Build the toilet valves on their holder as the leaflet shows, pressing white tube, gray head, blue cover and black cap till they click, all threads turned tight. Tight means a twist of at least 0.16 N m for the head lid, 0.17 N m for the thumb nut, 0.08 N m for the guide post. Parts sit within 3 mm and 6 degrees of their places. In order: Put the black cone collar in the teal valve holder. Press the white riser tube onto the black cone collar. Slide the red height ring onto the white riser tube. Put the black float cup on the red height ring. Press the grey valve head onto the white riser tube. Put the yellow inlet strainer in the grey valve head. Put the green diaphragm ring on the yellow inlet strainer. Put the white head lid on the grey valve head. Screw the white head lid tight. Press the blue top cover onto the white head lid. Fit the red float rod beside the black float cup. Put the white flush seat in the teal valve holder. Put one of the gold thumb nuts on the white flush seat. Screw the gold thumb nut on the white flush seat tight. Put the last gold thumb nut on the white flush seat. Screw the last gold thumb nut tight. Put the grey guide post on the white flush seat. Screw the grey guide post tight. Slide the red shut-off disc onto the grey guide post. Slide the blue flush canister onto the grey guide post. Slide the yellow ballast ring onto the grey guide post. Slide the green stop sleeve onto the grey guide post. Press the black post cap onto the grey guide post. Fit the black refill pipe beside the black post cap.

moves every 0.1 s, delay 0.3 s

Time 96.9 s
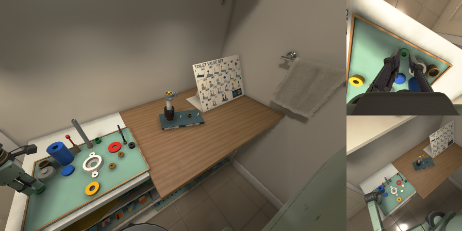C540 R372624300500600500415500552022e403573216

R501511500
R500512500
R500508500
R500503500
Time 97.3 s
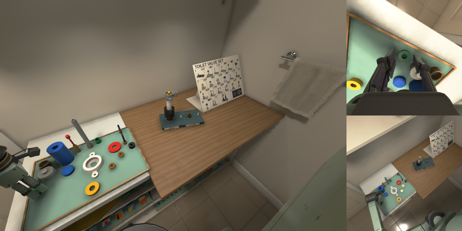C540 R372628300500600500415500552049e403576215

hold
hold
R500500500500500500477
hold
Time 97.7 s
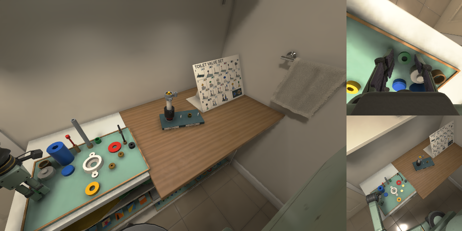C540 R372631300500600500415500552049e403577215

hold
hold
hold
hold
